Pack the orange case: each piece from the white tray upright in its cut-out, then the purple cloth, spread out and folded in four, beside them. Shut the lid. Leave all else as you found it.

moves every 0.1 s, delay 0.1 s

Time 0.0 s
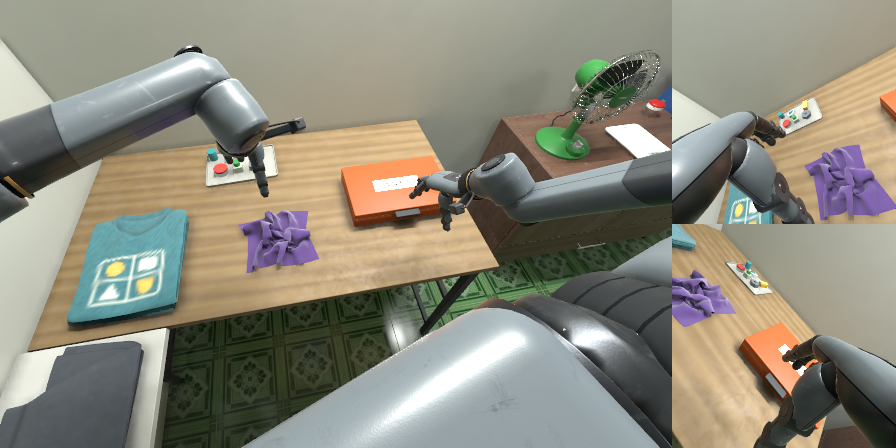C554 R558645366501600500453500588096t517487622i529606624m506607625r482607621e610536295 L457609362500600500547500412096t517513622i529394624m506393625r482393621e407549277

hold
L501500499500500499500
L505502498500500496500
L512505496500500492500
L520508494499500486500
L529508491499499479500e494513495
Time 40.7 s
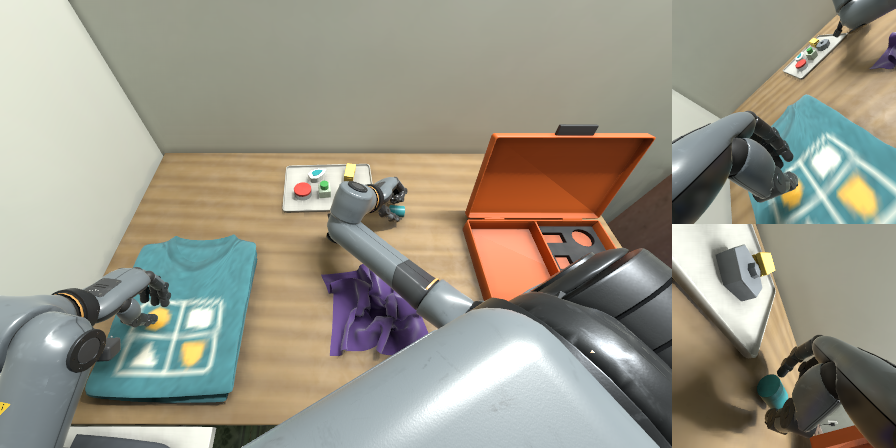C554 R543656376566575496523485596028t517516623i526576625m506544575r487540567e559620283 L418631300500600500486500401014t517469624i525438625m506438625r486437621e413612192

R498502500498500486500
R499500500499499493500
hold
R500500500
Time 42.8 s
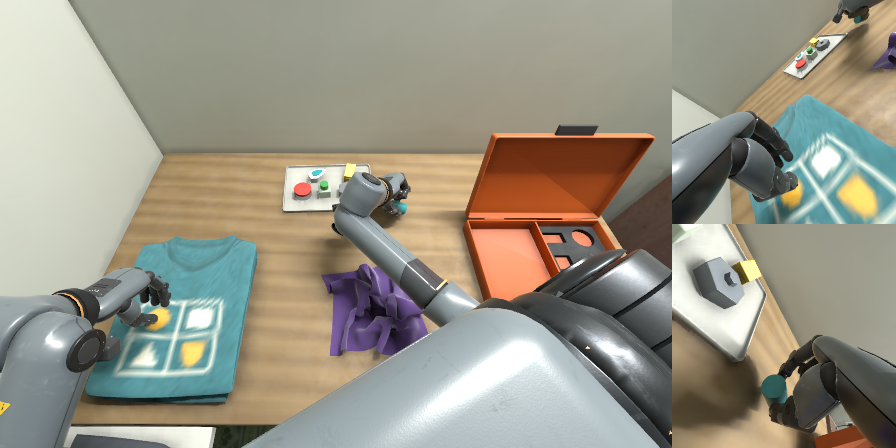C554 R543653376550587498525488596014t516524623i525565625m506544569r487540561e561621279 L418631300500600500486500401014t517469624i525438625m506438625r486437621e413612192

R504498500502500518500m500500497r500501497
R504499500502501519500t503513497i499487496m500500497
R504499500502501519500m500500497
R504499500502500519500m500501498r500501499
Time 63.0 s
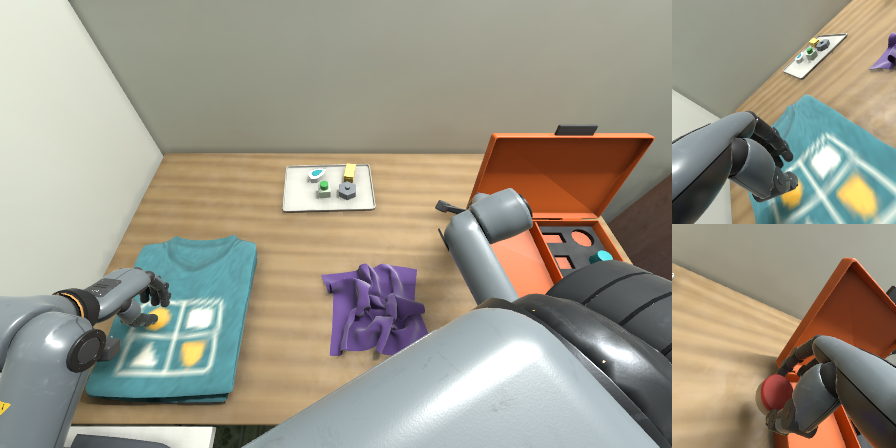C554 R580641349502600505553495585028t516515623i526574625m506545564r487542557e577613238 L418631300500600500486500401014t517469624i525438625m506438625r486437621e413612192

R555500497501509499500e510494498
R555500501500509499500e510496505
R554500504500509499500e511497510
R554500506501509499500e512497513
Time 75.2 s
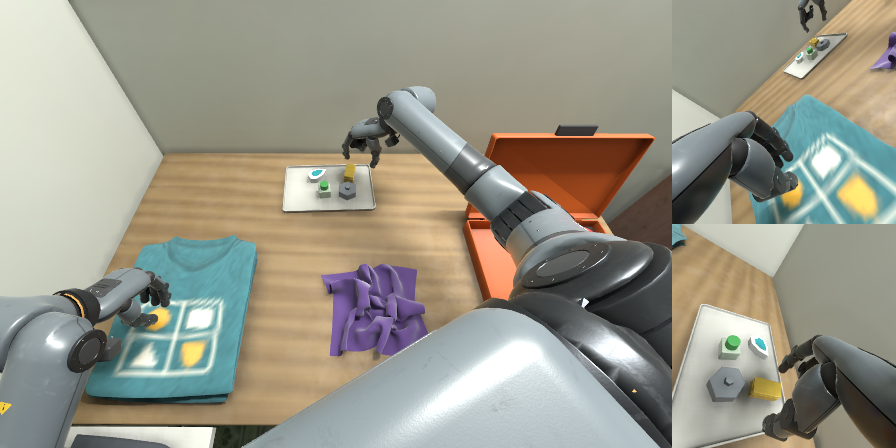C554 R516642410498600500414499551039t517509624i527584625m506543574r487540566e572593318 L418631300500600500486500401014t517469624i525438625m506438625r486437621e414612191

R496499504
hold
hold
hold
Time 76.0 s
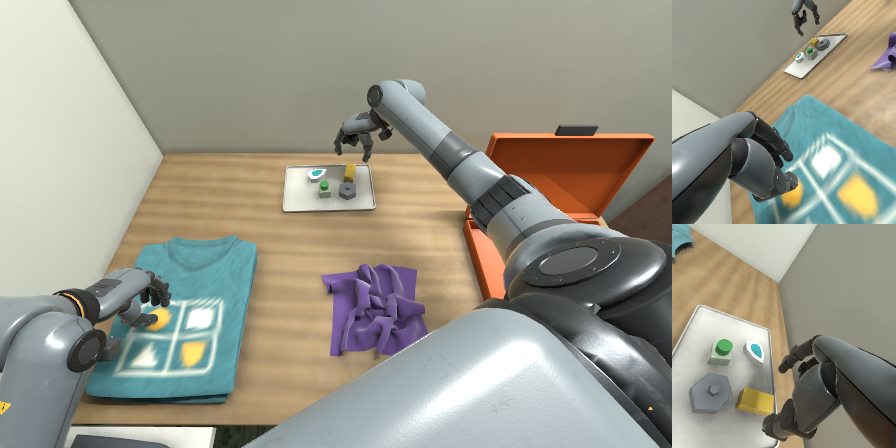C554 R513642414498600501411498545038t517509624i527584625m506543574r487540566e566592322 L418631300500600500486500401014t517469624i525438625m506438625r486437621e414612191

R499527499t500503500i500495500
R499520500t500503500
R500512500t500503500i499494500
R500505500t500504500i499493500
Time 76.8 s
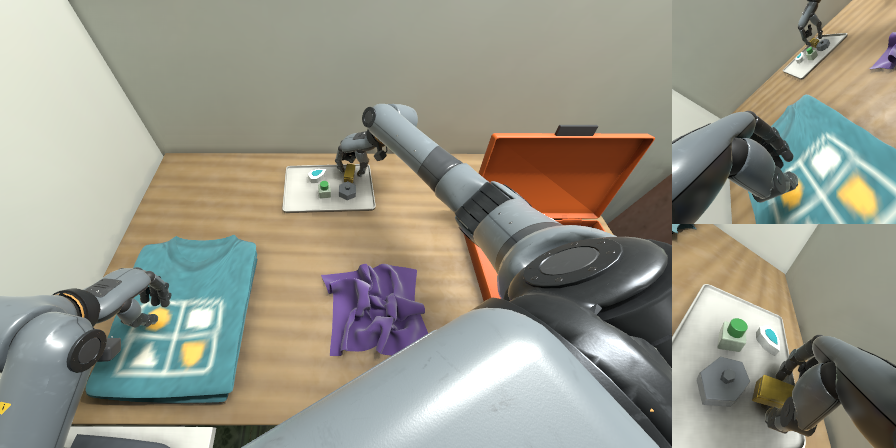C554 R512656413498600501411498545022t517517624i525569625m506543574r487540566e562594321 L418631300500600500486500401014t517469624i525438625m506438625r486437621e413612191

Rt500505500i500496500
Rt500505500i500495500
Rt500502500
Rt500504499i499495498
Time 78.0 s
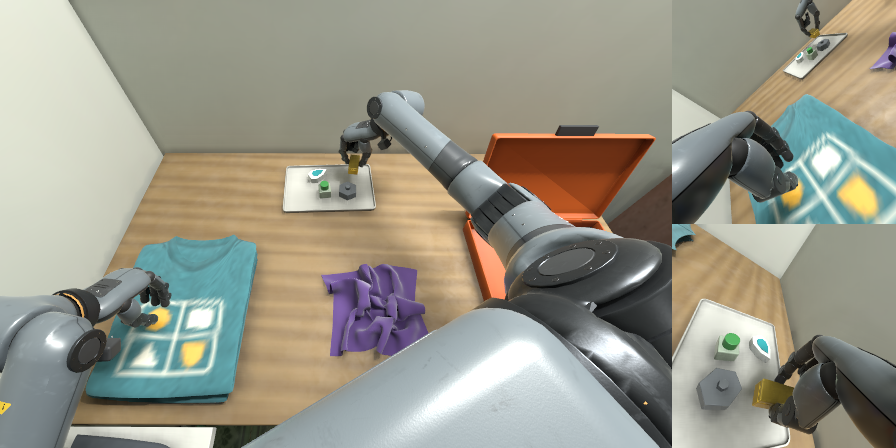C554 R514645410498600501412498548013t515523623i525561624m506544568r487540560e568593320 L418631300500600500486500401014t517469624i525438625m506438625r486437621e414612191

R535492464500513502500
R538499460500514502500m500500497
R538501460500514502500t504513497m500501498r500501499e537508450
R537501460500514502500e531506449
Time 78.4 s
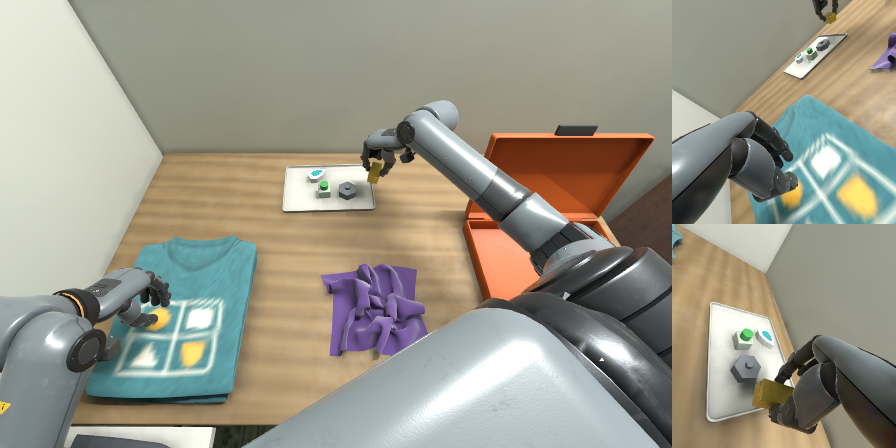C554 R529641395497600503423495564013t516523623i525561625m506544565r487541558e587597303 L418631300500600500486500401014t517469624i525438625m506438625r486437621e413612191

R538501459500514501500e527504447
R539501459500514501500
R539502460500514501500
R539502460500514501500
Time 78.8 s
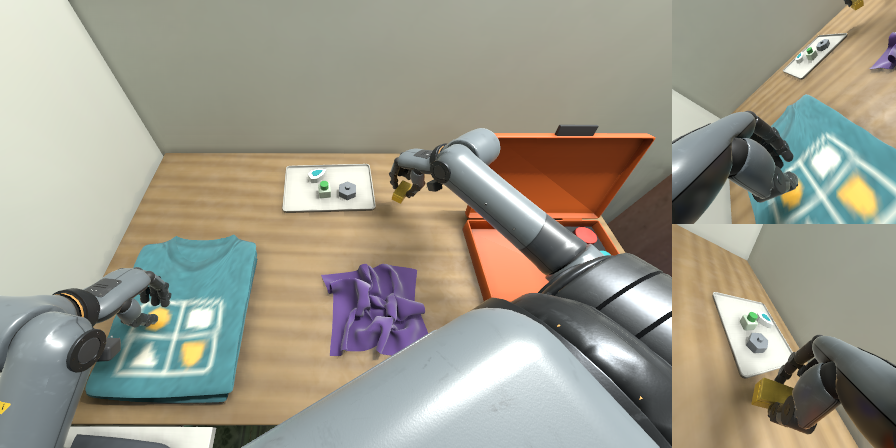C554 R545640378496600505438493578013t517523623i525562625m506545564r487542557e599598280 L418631300500600500486500401014t517469624i525438625m506438625r486437621e413612192

R539501460500514501500
R540501461500514502500
R542501464500514502500
R546502468500515501500
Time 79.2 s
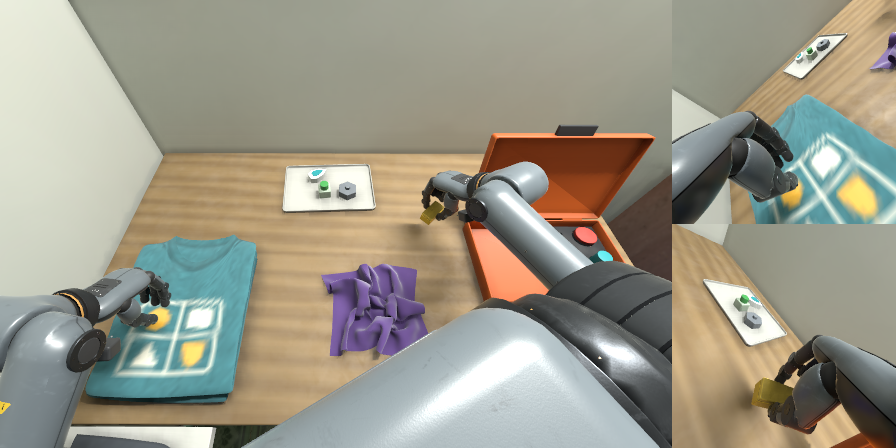C554 R561640361494600507456491589013t517523623i525562625m506545564r487542557e603597255 L418631300500600500486500401014t517469624i525438625m506438625r486437621e413612192

R549502474500516500500
R551502481501516500500
R552501488501515500500
R554501495501514500500
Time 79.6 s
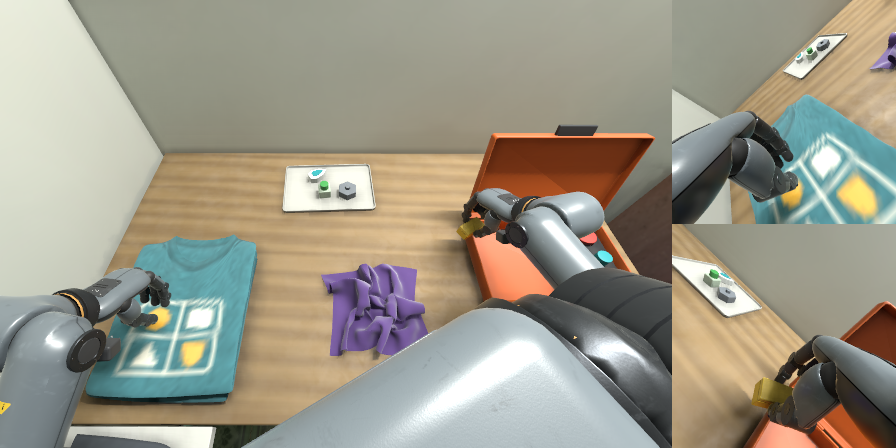C554 R580641352495599509475490596013t517523623i525562625m506545564r487542557e601593236 L418631300500600500486500401014t517469624i525438625m506438625r486437621e413612192

R555501500501514500500
R554501503501514501500
R554501504501514500500
R554500504501514500500
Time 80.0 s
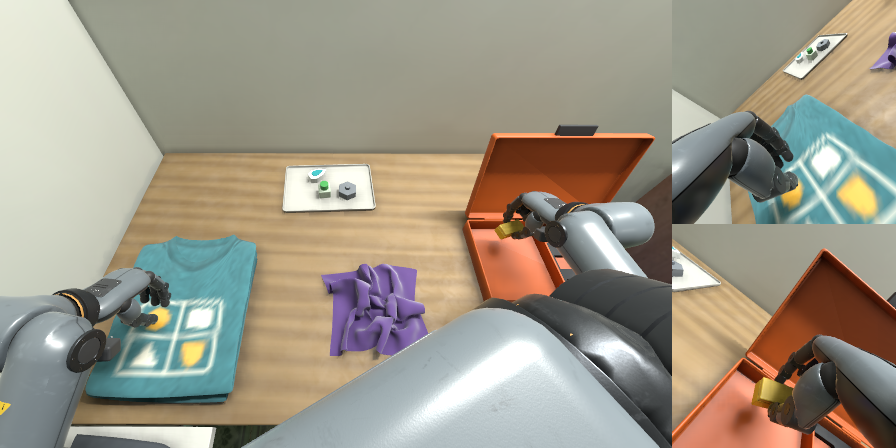C554 R606641351496599512499488599013t517523623i525562625m506545564r487542557e600592232 L418631300500600500486500401014t517469624i525438625m506438625r486437621e413612191

R554500504501514500500
R553500504501514500500
R551501504502514500500
R541506503501511499500
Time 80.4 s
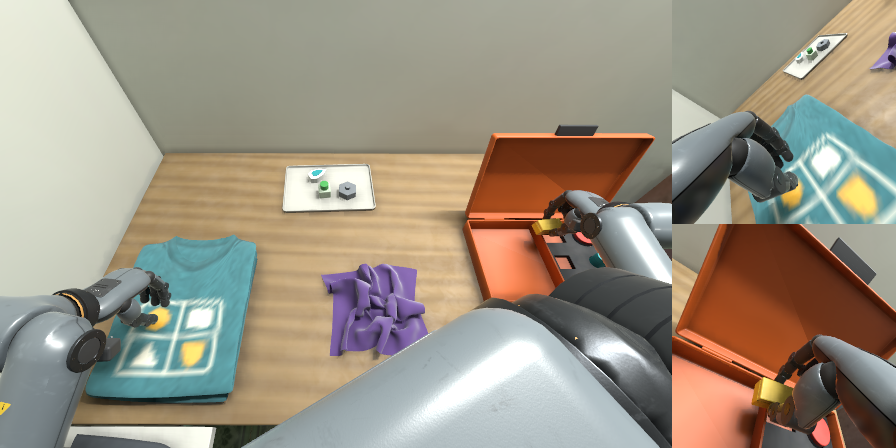C554 R626641353498599514517486598013t517523623i525562625m506545564r487542557e602593236 L418631300500600500486500401014t517469624i525438625m506438625r486437621e413612192

R529512502501508499500
R515518501
R504521500
R500515500
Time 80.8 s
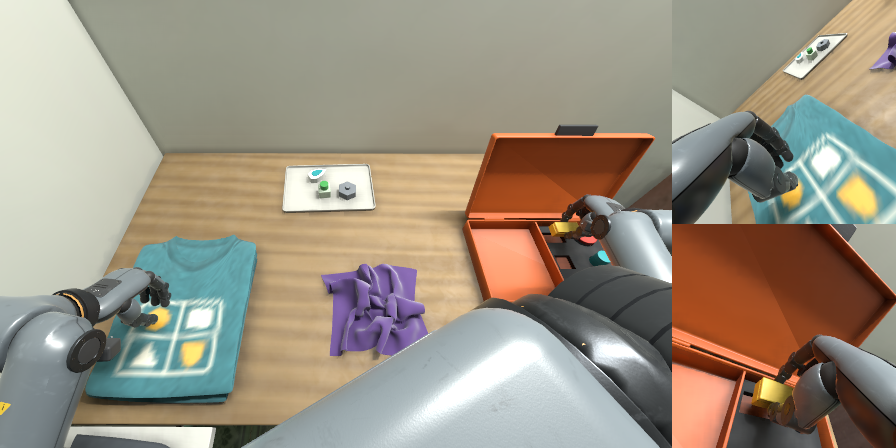C554 R640647354500599516529485595013t517523623i525562625m506545564r487542557e601595241 L418631300500600500486500401014t517469624i525438625m506438625r486437621e413612191

hold
hold
hold
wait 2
R500499499
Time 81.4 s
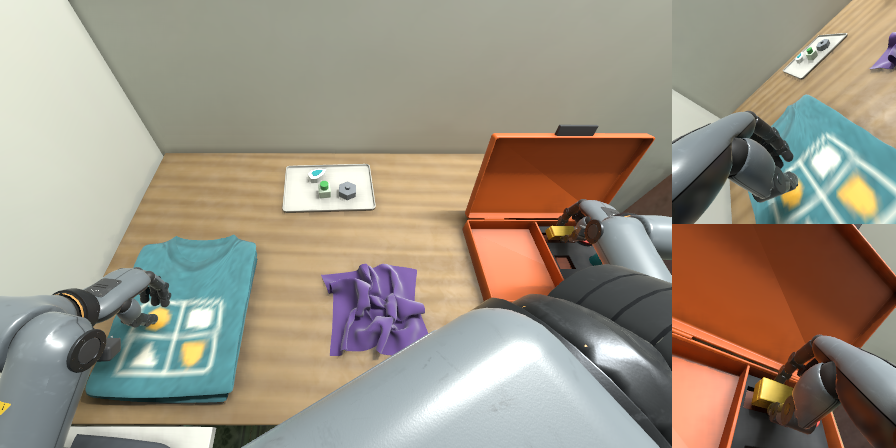C554 R640649355500599516529484594013t517523623i525562625m506545564r487542557e600596241 L418631300500600500486500401014t517469624i525438625m506438625r486437621e413612192

hold
hold
hold
R500501500
R498503501
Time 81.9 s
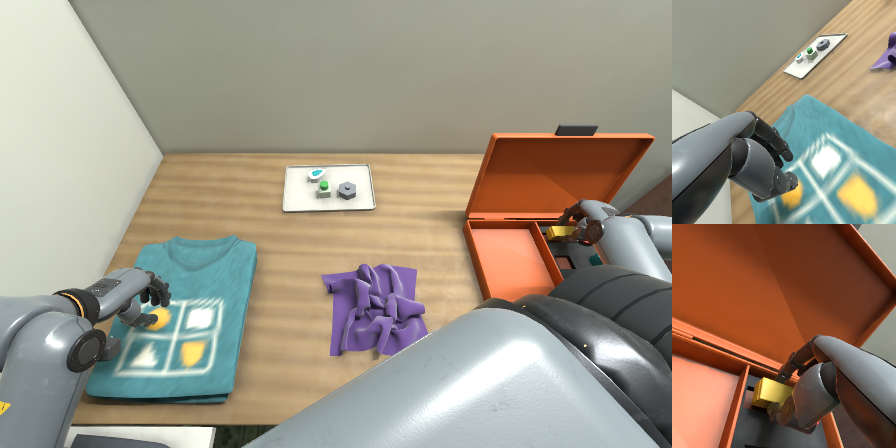C554 R640649354500599516529484594013t517523623i525562625m506545564r487542557e600596241 L418631300500600500486500401014t517469624i525438625m506438625r486437621e413612192

R497504501499500500500
R497505500
R499505500
R500505500
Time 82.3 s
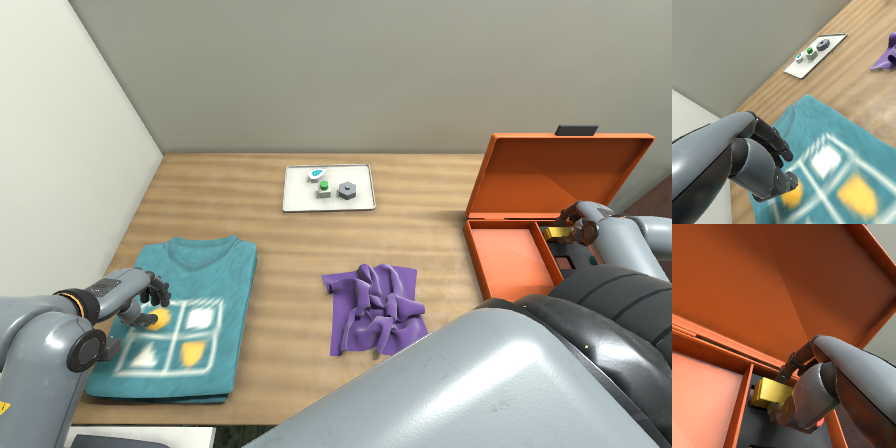C554 R639651355500599515529485595013t517523623i525562625m506545564r487542557e600597241 L418631300500600500486500401014t517469624i525438625m506438625r486437621e413612191

R500505501500499500500
R499505501
R500505501
R500504500
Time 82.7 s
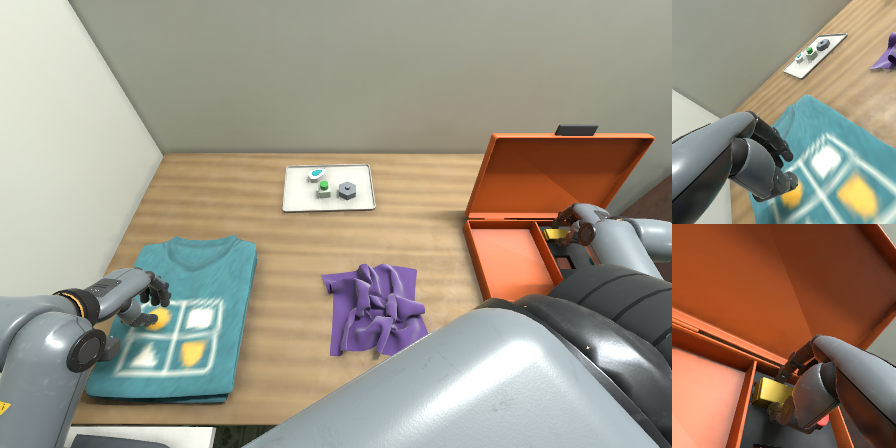C554 R639653355500599515528485595013t517523623i525562625m506545564r487542557e600597242 L418631300500600500486500401014t517469624i525438625m506438625r486437621e413612191

hold
hold
Rt501512498m500500499r500501499
R500500500t501506499i500493498
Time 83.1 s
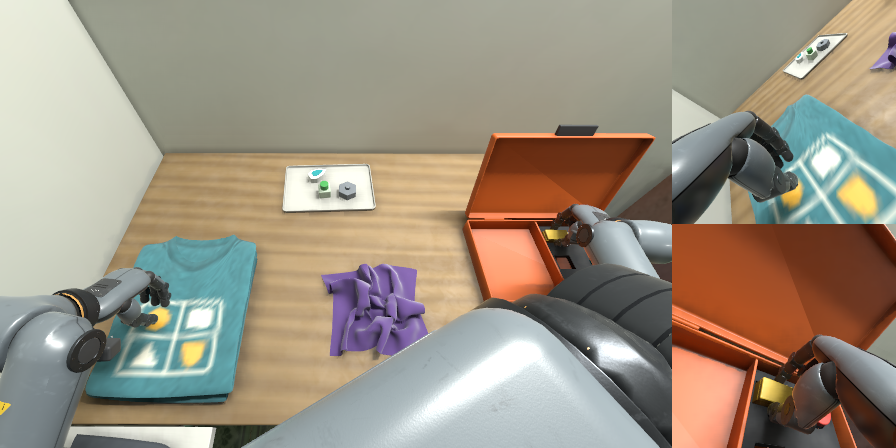C554 R639654355500599515528485595013t517523623i525562625m506545564r487542557e600598243 L418631300500600500486500401014t517469624i525438625m506438625r486437621e413612191

R500501500t501500500i500501500m500500501r500499500
R500501499t500499500m500500501r500499501
Rt500499500i500501500
R500499498t500498500i500501500
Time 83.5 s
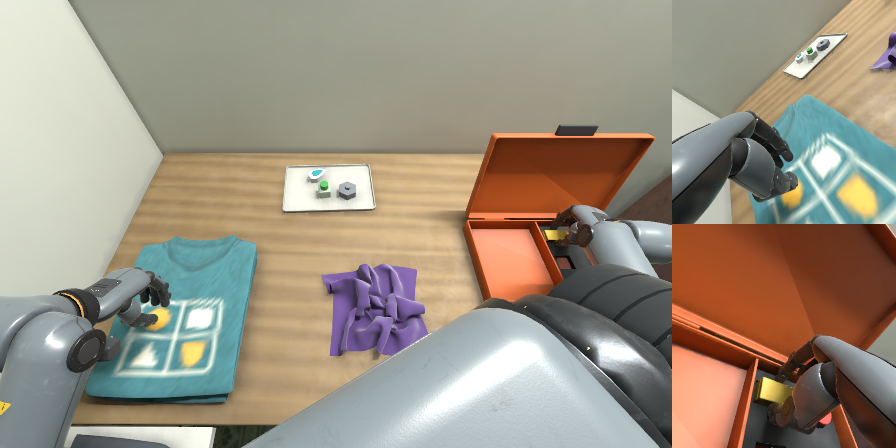C554 R639654355500599515528485595016t517522623i525564625m506545564r487542557e599598243 L418631300500600500486500401014t517469624i525438625m506438625r486437621e413612191

R500496497t500497500i500503500
R500490497t500492500i501513499m500499504r500499504
R499483498t500487500i502517499m500500506r500499505
R495477498i501514500m500500506r500499505
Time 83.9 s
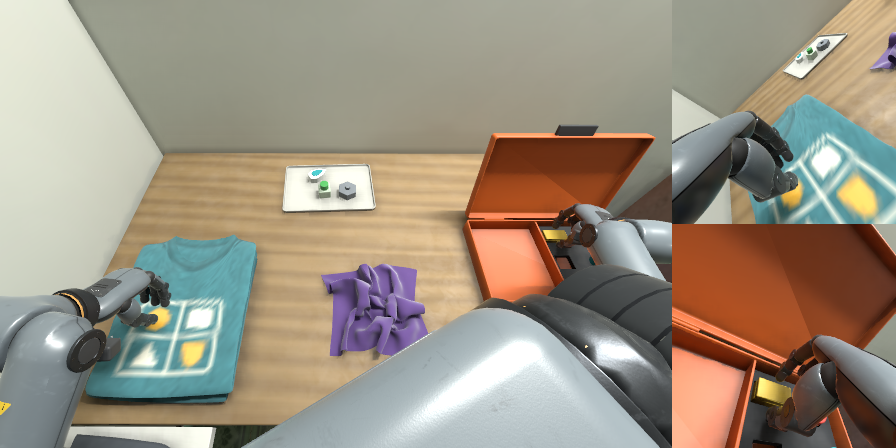C554 R639651354500599515528485595025t517516624i526572625m506544567r487541559e600597241 L418631300500600500486500401014t517469624i525438625m506438625r486437621e413612191

R487476498t500495500m500500506r500499505
R470485495499499500500t500501500r500499504
R453494493499498500500m500500503r500500503
R445499492499498501500
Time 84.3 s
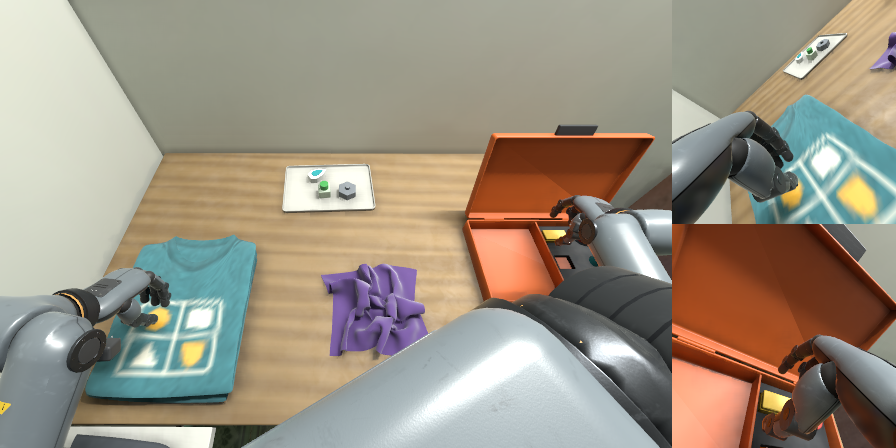C554 R630644352500599514527486595037t517509623i527582625m506544574r487540565e599596237 L418631300500600500486500401014t517469624i525438625m506438625r486437621e413612191

R443500492498498501500m500500501
R444500492498498500500
R444500493498497500500
R443500496
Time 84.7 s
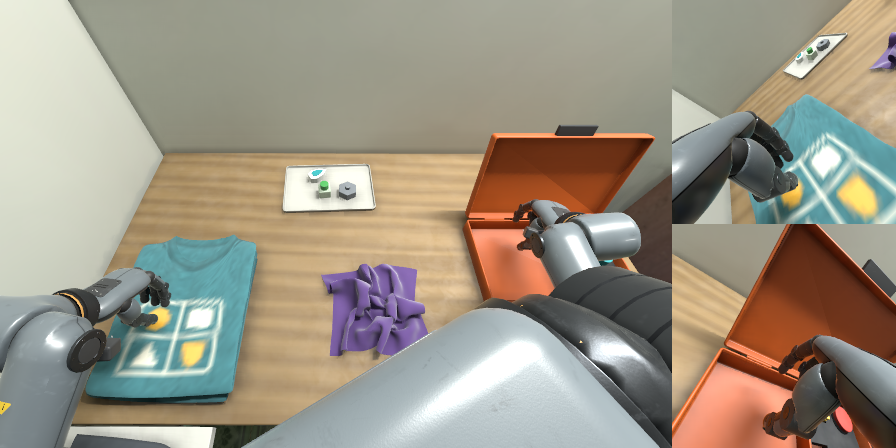C554 R606643348500599513525488596036t517510624i527582625m506544575r487540566e589602230 L418631300500600500486500401014t517469624i525438625m506438625r486437621e413612192

R443500501499497501500
R443499506498497501500
R444499511498497500500e490514516
R445499517498498500500e493515524
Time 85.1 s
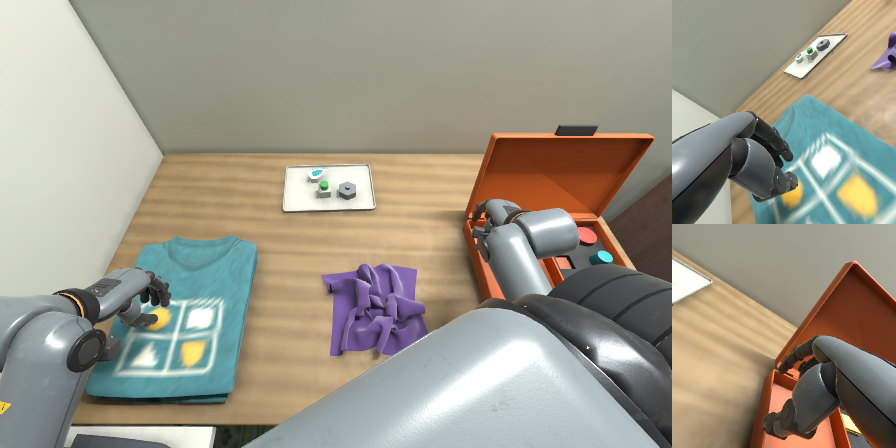C554 R581643349499599511522490597036t517510624i527582625m506544575r487540566e580608230 L418631300500600500486500401014t517469624i525438625m506438625r486437621e414612192

R447499521498498500500e491517531
R448498525498497500500
R450498527
R451498527499498500500
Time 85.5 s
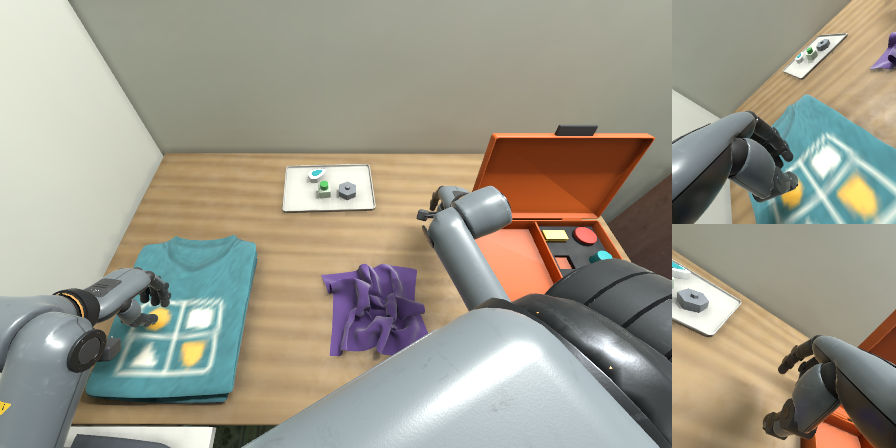C554 R559643358500600508519492598036t517510624i527582625m506544575r487540566e576615243 L418631300500600500486500401014t517469624i525438625m506438625r486437621e413612192

R450498527498497500500
R450497528498497500500
R451497528499498500500
R450498527499498500500e477504541
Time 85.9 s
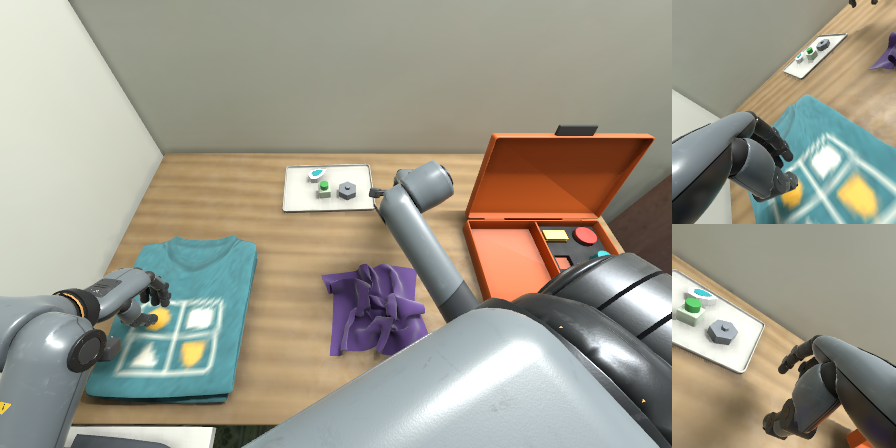C554 R538642370500600506516495599036t517510624i527582625m506544575r487540566e567621262 L418631300500600500486500401014t517469624i525438625m506438625r486437621e413612191

R450498527499498500500
R450497527499498500500
R450497527499497500500e476494540
R451498526499497500500e478491539
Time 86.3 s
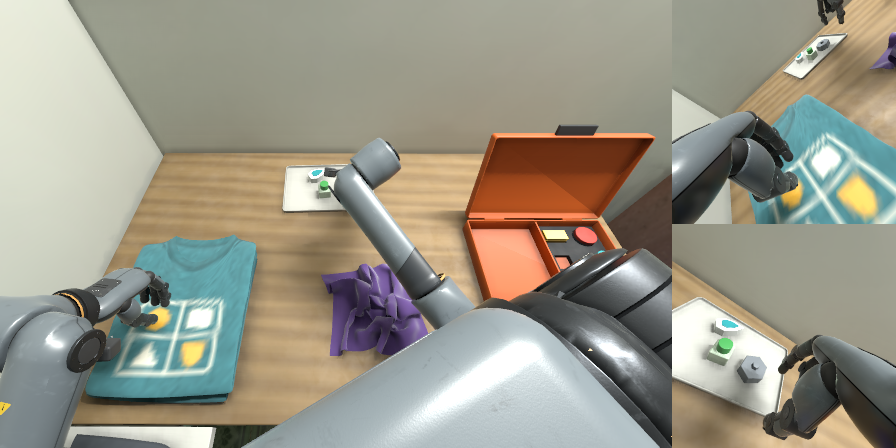C554 R516641382500600503513497599036t517510624i527582625m506544575r487540566e555622279 L418631300500600500486500401014t517469624i525438625m506438625r486437621e413612191

R453498526499498500500e474489535
R459498522e474489529
R468498517500499501500
R482499509500499501500
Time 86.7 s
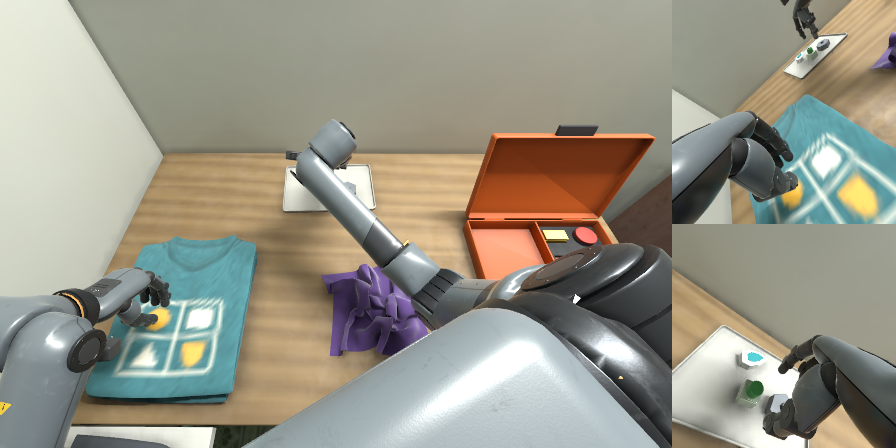C554 R497641393501600502511498599036t517510624i527582625m506544575r487540566e545617295 L418631300500600500486500401014t517469624i525438625m506438625r486437621e414612191

hold
hold
hold
R500500500
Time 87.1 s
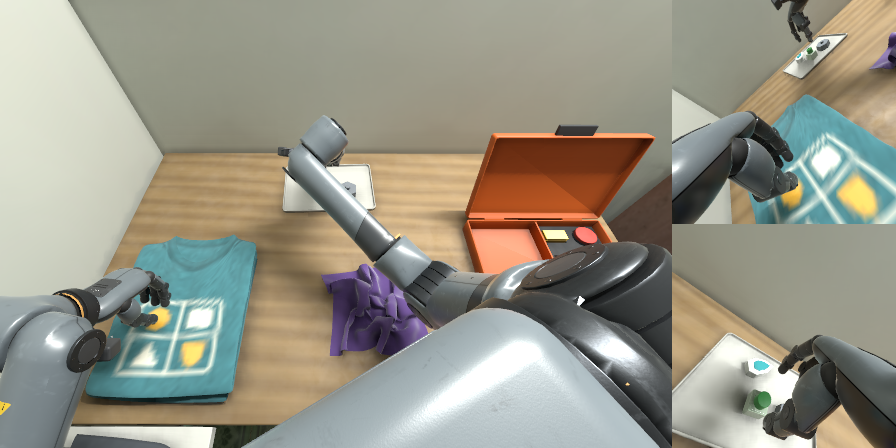C554 R494641394500600502510498599036t517510624i527582625m506544575r487540566e541616298 L418631300500600500486500401014t517469624i525438625m506438625r486437621e413612191

hold
hold
R500500500
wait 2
R501513502500497500500t500504500i500495500
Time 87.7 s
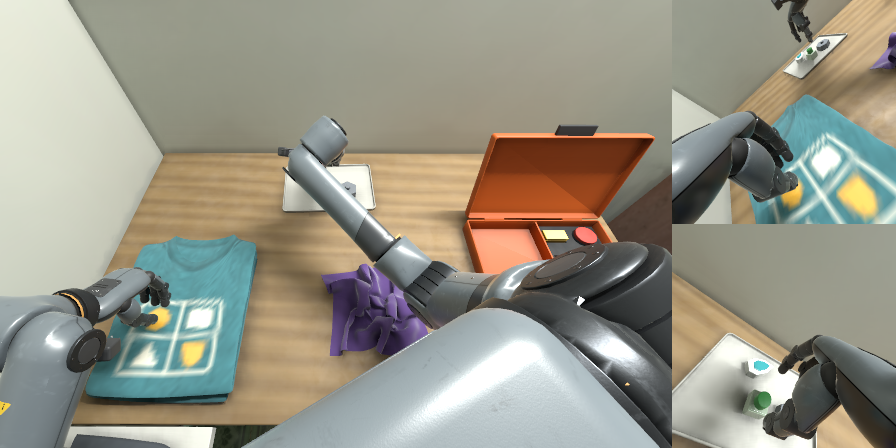C554 R494641394500600502510498599036t517510624i527582625m506544575r487540566e541616298 L418631300500600500486500401014t517469624i525438625m506438625r486437621e413612192

R502526503500495500500
R502531502t500504500i500495500
R501528500500499500500t500503500i500495500
R500521499t500503500i500494500
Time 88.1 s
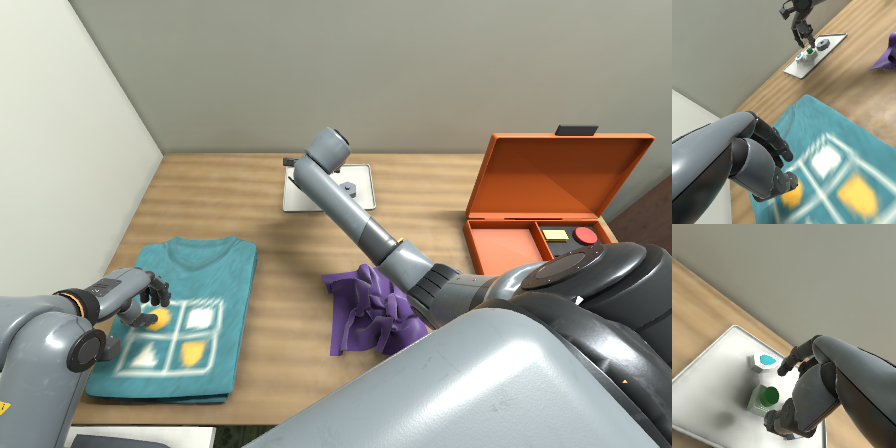C554 R495649395500600502506498600030t517514624i526578625m506544575r487540566e543616297 L418631300500600500486500401014t517469624i525438625m506438625r486437621e413612191

R500512500t500503500i500494500
R500505500t500504500i500494500
Rt500504500i500494500
Rt500504500i500494500
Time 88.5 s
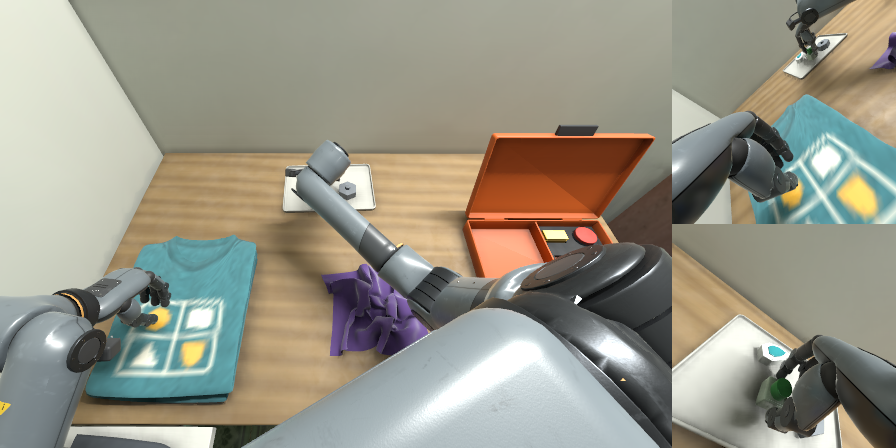C554 R495656395500600501506499600023t517517624i526570625m506544575r487540566e543617296 L418631300500600500486500401014t517469624i525438625m506438625r486437621e414612192

Rt500504500i500494500
Rt500502500i500497499
Rt500507499i499493498m500500499r500500499
Rt501512498i499488496m500500497r500500497
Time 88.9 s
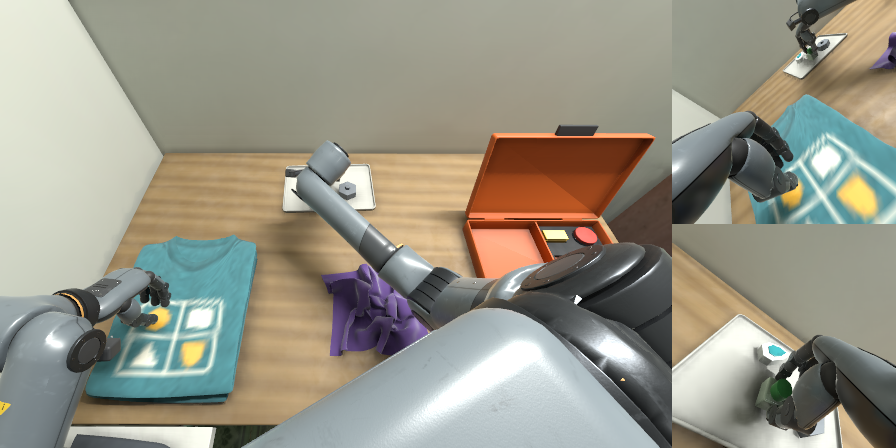C554 R495656395500600502506498600019t517519624i525566626m506544575r487540566e543617296 L418631300500600500486500401014t517469624i525438625m506438625r486437621e414612191

R500498500t501514497i499487496
R500486500t502515497i499486496m500500497r500500497
R502473500m500500497r500500497
R509465496500503500500m500500497r500500497
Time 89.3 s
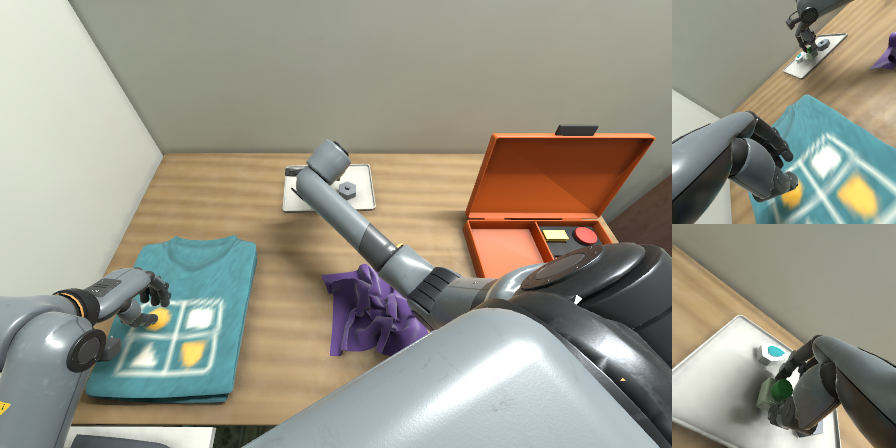C554 R495654395500600501506499600017t516521623i525565625m506544572r487540563e543617296 L418631300500600500486500401014t517469624i525438625m506438625r486437621e413612191

R518465490500507500500m500500497r500500497
R531478483500511500500
R542492477500515500500m500500497r500501497
R548499474499517500500
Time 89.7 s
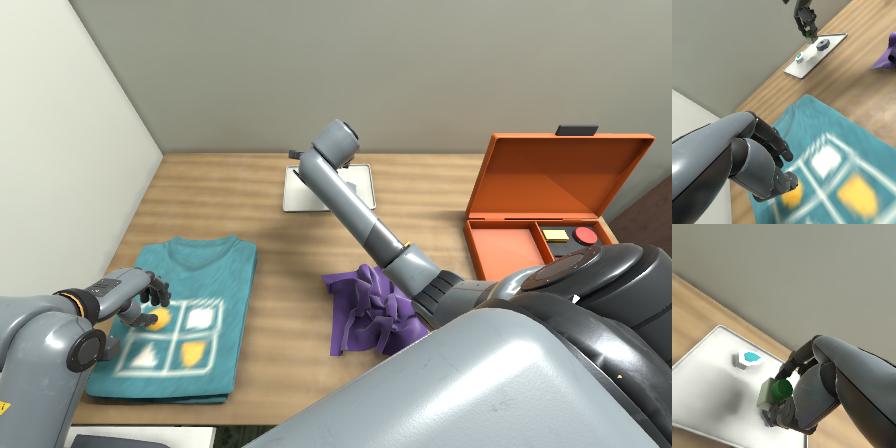C554 R500641392500600502512498599017t516521623i525565625m506544568r487540560e546618293 L418631300500600500486500401014t517469624i525438625m506438625r486437621e414612191

R548501474499517500500t504514497m500500497e518508473
R548501474499517499500r500501499e523505476
R548501474499518499500e522503476
R548501474499518500500i499485495m500501499r500501499e522501476
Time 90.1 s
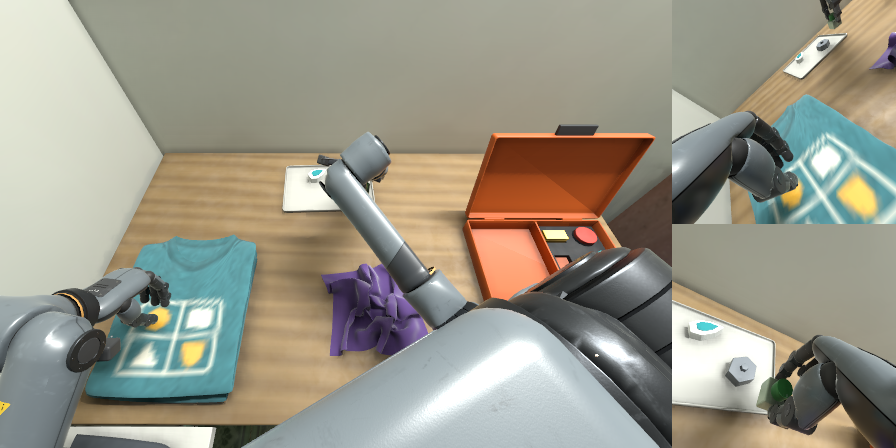C554 R523640380500600502539498592017t516521623i525565625m506544565r487542557e554622281 L418631300500600500486500401014t517469624i525438625m506438625r486437621e413612192

R549502474499517500500e520501475
R548501474499517499500e515501474
R548501474500518499500e511500473
R548501474500517500500
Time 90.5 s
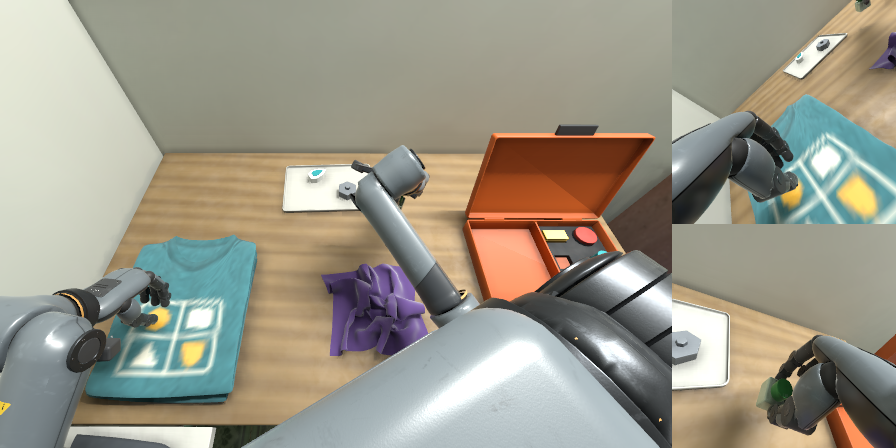C554 R543640368500600502561499579017t517521623i525565625m506545564r486543556e562622270 L418631300500600500486500401014t517469624i525438625m506438625r486437621e413612192

R548501474499517500500e514497475
R548500474499517499500e517495479
R549500476499517499500e517494480
R549501477499517500500e512495481
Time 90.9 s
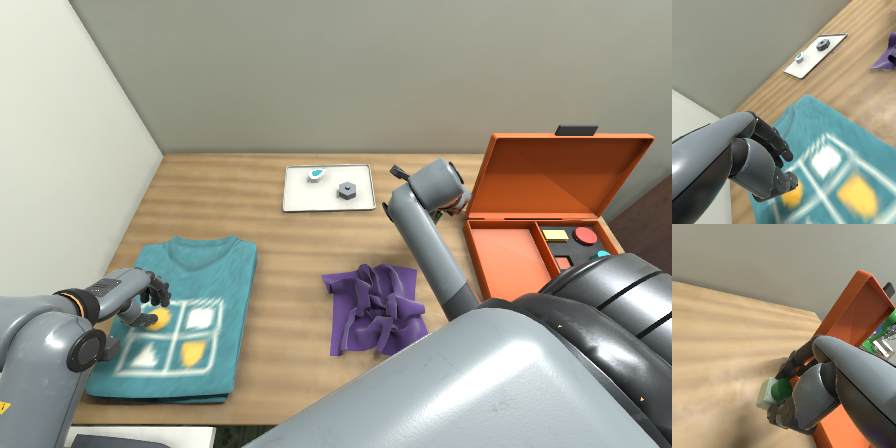C554 R564640357501600502579498561017t517521623i525565625m506545564r486543556e568621259 L418631300500600500486500401014t517469624i525438625m506438625r486437621e414612192

R549501477500518500500e507496482
R549501477500517500500
R549500477499517500500e508494485
R547500475499517499500e515491485
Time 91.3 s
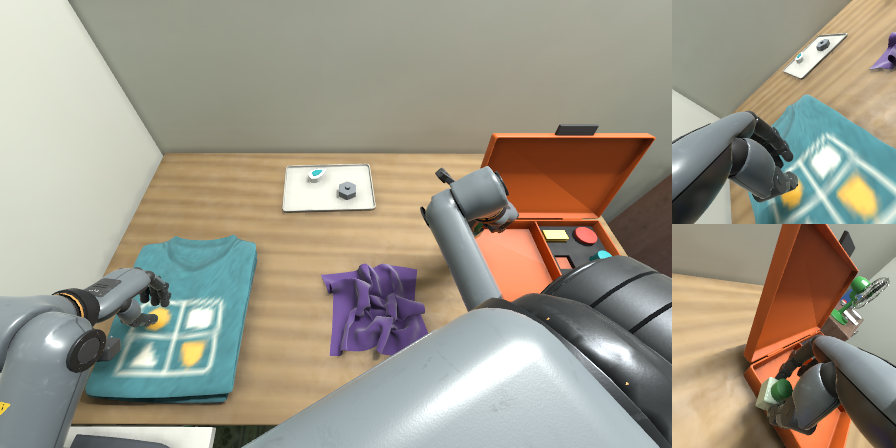C554 R585640347501600501592499539017t517521623i525565625m506545564r486543556e571619251 L418631300500600500486500401014t517469624i525438625m506438625r486437621e413612191

R545501472500517499500e513491483
R537503473500516500500e504495485
R529506477500514500500e505494487
R519511484499508499500e511491488
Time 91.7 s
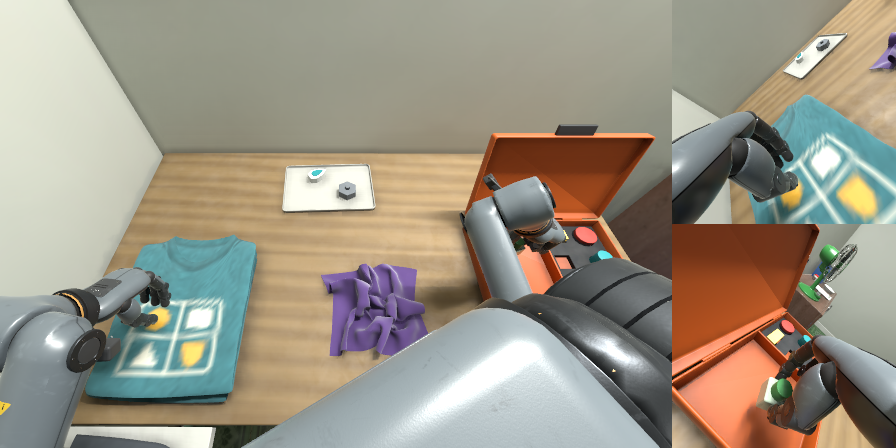C554 R602641337501600501598499518017t517521623i525565625m506545564r486543556e575616244 L418631300500600500486500401014t517469624i525438625m506438625r486437621e413612191

R510515492e508493490
R504519497e501498493
R501520498500500500500e498500496
R499519499
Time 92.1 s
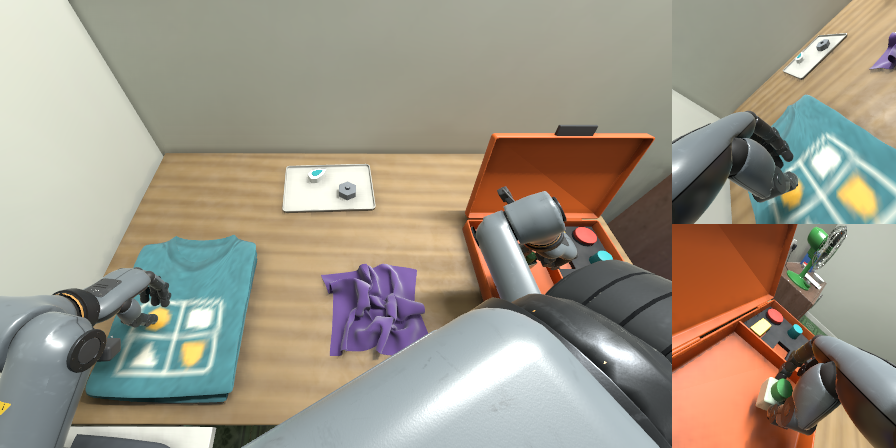C554 R609647331502600500600498508017t517521623i525565625m506545564r486543556e578613240 L418631300500600500486500401014t517469624i525438625m506438625r486437621e413612192

R499517500
R500511500
hold
hold
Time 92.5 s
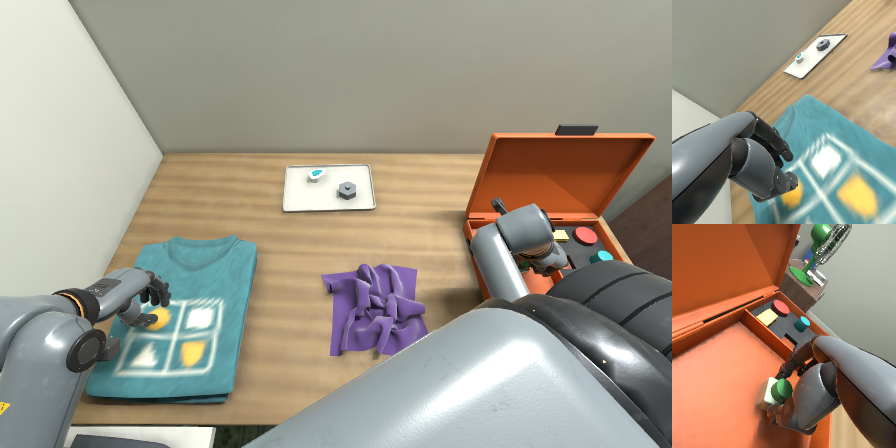C554 R610654331502600500600498508017t517521623i525565625m506545564r486543556e577613239 L418631300500600500486500401014t517469624i525438625m506438625r486437621e413612192

hold
hold
R500487500
R503475501500501500500
R517473504500505500500
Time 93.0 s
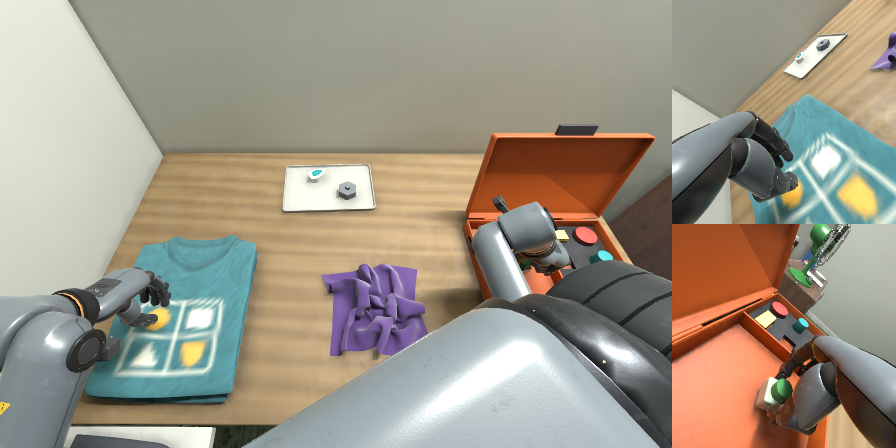C554 R610650331502600500600498507017t517521623i525565625m506545564r486543556e577613239 L418631300500600500486500401014t517469624i525438625m506438625r486437621e413612191

R533479506500508500500e513499518
R544488508500511500500e516498522
R549497508499512500500e515498525
R547501508500512500500e512498525
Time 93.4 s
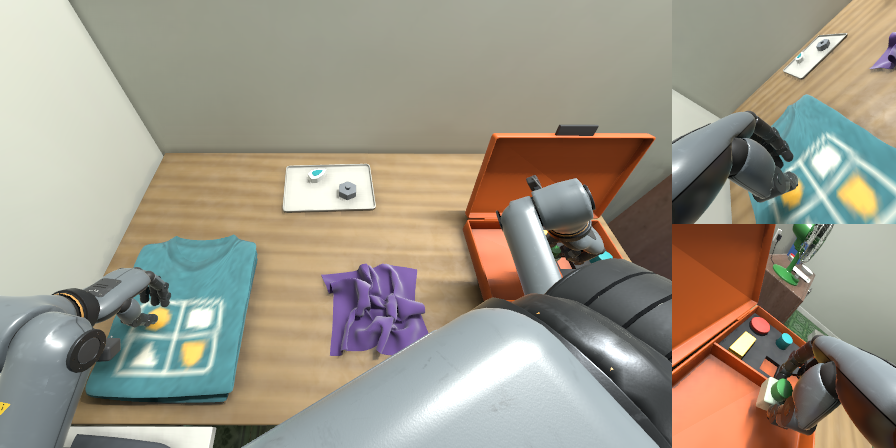C554 R624643334502600500600498494017t517521623i525565625m506545564r486543556e582613246 L418631300500600500486500401014t517469624i525438625m506438625r486437621e413612192

R540503507500510500500e510497522
R524510504500506499500e505498513
R510517501e500500504
R502513500
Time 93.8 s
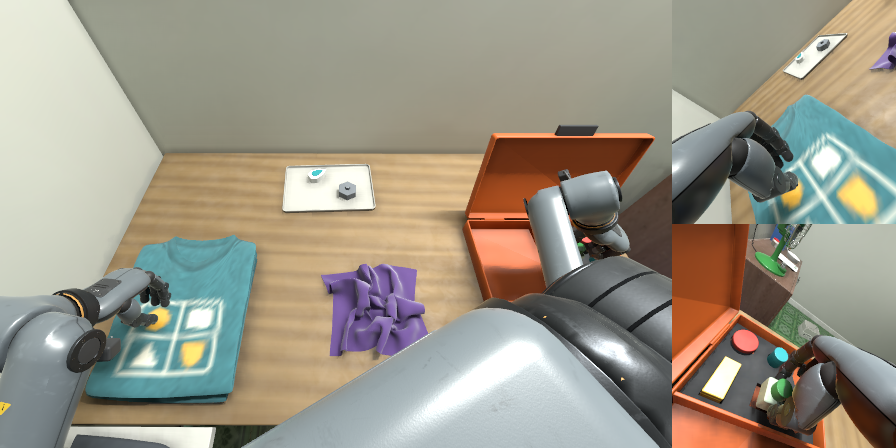C554 R638646336501600499598499482017t517521623i525565625m506545564r486543556e586612255 L418631300500600500486500401014t517469624i525438625m506438625r486437621e413612191

hold
R500500500
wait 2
R501501499501500500500
R502503497502500499500
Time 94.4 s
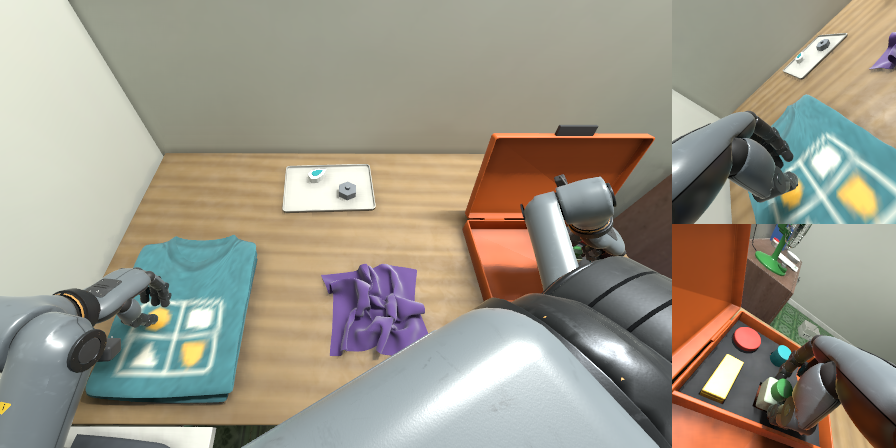C554 R639649336502600500598498482017t517521623i525565625m506545564r486543556e585613255 L418631300500600500486500401014t517469624i525438625m506438625r486437621e413612191

R502504496502499499500
R501505498
R501505499501500500500
R500505500
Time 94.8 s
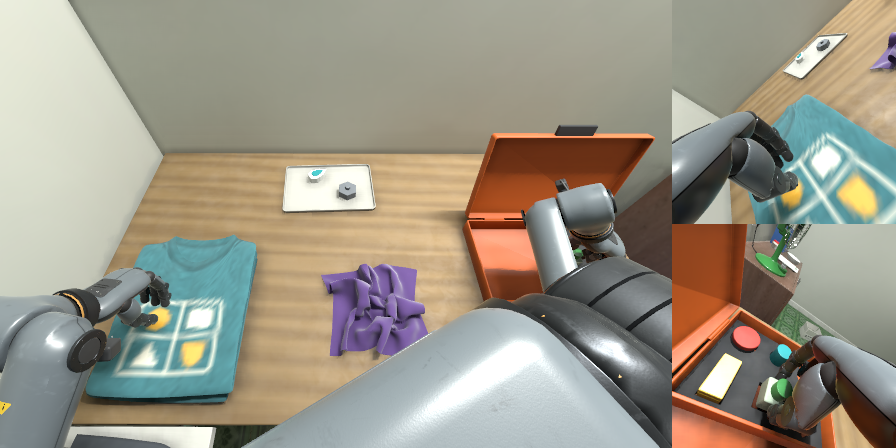C554 R640650336503600502599498483017t517521623i525565625m506545564r486543556e585613253 L418631300500600500486500401014t517469624i525438625m506438625r486437621e413612192

R500505500
R500504500
R500504500
hold
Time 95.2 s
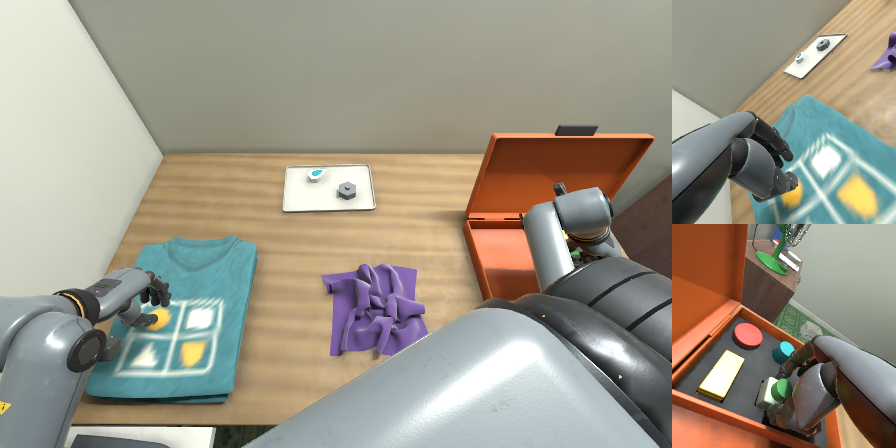C554 R640652335503600503599498483017t517521623i525565625m506545564r486543556e584613253 L418631300500600500486500401014t517469624i525438625m506438625r486437621e413612191

hold
hold
R500501499t502507499i499493498
Rt499500500i500499500
